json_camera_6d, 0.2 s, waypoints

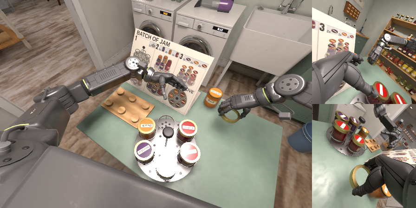R 312 46 549, 0 58 82, -98 -17 12, 67, tips 13 1 105, 18 81 106, 4 81 105, -10 77 102, -23 79 90. L 78 -47 532, 50 85 -18, -85 44 -29, 81, tips 13 10 103, 18 -89 104, 3 -89 106, -11 -90 102, -23 -87 86. Base. Camera 600, 0 -57 -82
{"right": {"position": [0.312, 0.046, 0.549], "rotation": [-0.212, 0.796, -0.567, -0.977, -0.174, 0.121], "gripper": 0.067, "thumb": [0.013, 0.001, 0.105], "index": [0.018, 0.081, 0.106], "middle": [0.004, 0.081, 0.105], "ring": [-0.010, 0.077, 0.102], "little": [-0.023, 0.079, 0.090]}, "left": {"position": [0.078, -0.047, 0.532], "rotation": [0.170, -0.294, -0.940, -0.851, 0.437, -0.290], "gripper": 0.081, "thumb": [0.013, 0.010, 0.103], "index": [0.018, -0.089, 0.104], "middle": [0.003, -0.089, 0.106], "ring": [-0.011, -0.090, 0.102], "little": [-0.023, -0.087, 0.086]}, "base": [0.000, 0.000, 0.000]}

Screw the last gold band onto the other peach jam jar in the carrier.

{"right": {"position": [0.308, -0.033, 0.579], "rotation": [-0.309, 0.780, -0.544, -0.951, -0.250, 0.181], "gripper": 0.052, "thumb": [0.012, 0.017, 0.105], "index": [0.017, 0.075, 0.107], "middle": [0.003, 0.071, 0.104], "ring": [-0.010, 0.076, 0.102], "little": [-0.023, 0.080, 0.090]}, "left": {"position": [0.078, -0.047, 0.532], "rotation": [0.168, -0.295, -0.941, -0.851, 0.437, -0.289], "gripper": 0.081, "thumb": [0.013, 0.011, 0.103], "index": [0.018, -0.088, 0.104], "middle": [0.003, -0.090, 0.105], "ring": [-0.011, -0.090, 0.102], "little": [-0.024, -0.087, 0.086]}, "base": [0.000, 0.000, 0.000]}
